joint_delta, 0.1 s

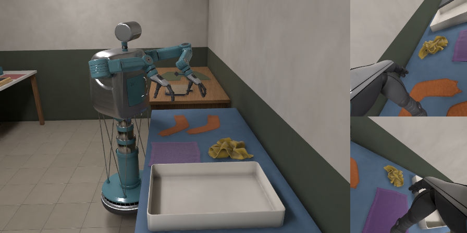R joints 116 51 -100 129 -113 79 -99, 452 -179 308, 0 0 -100, 100 0 0, 96, tips 15 -12 123, 21 106 124, 4 106 125. L joints 109 44 -107 120 57 -71 84, 495 161 241, 0 0 -100, -100 0 0, 96, tips 15 12 123, 21 -106 124, 4 -106 125. Torso joints 345. Base. Camera 1241 -1480 791, -45 81 -37, 88 48 -2

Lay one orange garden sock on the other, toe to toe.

R500498500499500501501500t500501501i500499501m500498500 L492524493498492532461500t500499500i500501500m500502500 B500500500
